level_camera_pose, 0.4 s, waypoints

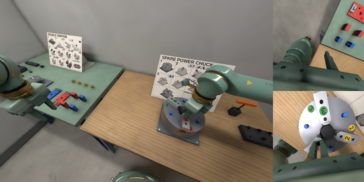R 242 389 218, -1 100 -1, 80 1 60, 11. L -373 340 199, 0 100 -1, 18 0 98, 42. Base. Camera 537, 0 72 69, 100 0 0
R560597305499600499580501560011 L407585300500600499518500598042 B500500500

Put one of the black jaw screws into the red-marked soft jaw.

R560597305499600501595501469000
